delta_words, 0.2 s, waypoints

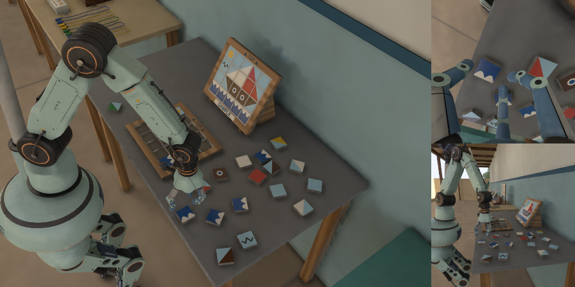R -77 1017 680, 0 100 -1, 83 1 55, 49, tips 0 -64 147, 15 9 146, -15 9 147. Base. Camera 1074, 1 74 67, 100 -1 0

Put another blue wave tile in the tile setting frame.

R right 6 down 10 near 17 tipaway 0 open 1t500500500i500500500m500500500 B500500500
